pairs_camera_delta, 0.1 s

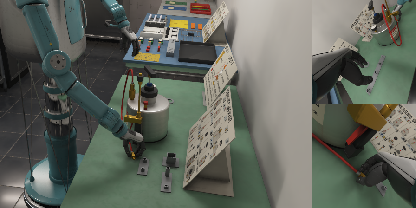R -97 212 1380, -6 87 48, 97 -7 25, 16, tips 15 30 125, 24 60 126, 6 61 126. L -143 -283 1771, -7 88 48, -81 -33 48, 39, tips 15 -20 124, 23 -74 126, 6 -74 125. Base. Camera 868, 6 -88 -48

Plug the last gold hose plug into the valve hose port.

R: position x=-2 y=+2 z=+1 rotation rx=-0.1 ry=-0.1 rz=+0.1 grip=-16 thumb thumb_x=+3 thumb_y=+27 thumb_z=-11 index index_x=-2 index_y=-12 index_z=-5 middle middle_x=-1 middle_y=-12 middle_z=-6 | L: position x=+0 y=+0 z=+0 grip=+1 thumb thumb_x=+0 thumb_y=+0 thumb_z=+0 index index_x=+0 index_y=+0 index_z=+0 | base forward=+0 left=+0 turn_left=+0.0
